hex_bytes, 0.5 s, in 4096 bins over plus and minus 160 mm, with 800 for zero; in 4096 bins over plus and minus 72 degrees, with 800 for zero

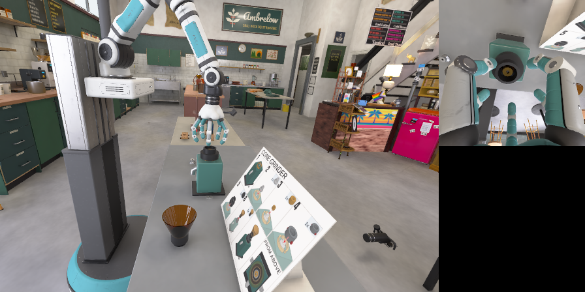R -26 268 839, -2 100 -3, -61 -4 -79, 93, tips 0 -55 146, 52 -17 146, 32 44 146, -32 44 146, -52 -17 146. Base. Camera 521, 2 33 94, 100 -6 0

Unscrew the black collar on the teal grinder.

7D679E81782A7FC81B68F800800800800800800800800800800800800800800800800800800
